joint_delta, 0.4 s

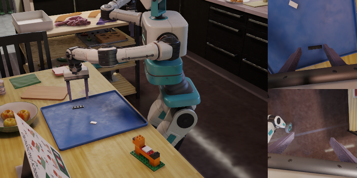R joints 97 18 77 108 -100 -99 -128, 170 -603 977, 0 0 -100, 0 -100 0, 128. L joints 94 22 -105 81 96 -78 -21, 517 104 840, -1 0 -100, 98 19 0, 79. Torso joints 326. Base. Camera 336 1656 1682, -7 -88 -46, -100 9 -2

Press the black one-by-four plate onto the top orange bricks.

R500500501499500500500500 L464459499439485521481500 B500500500
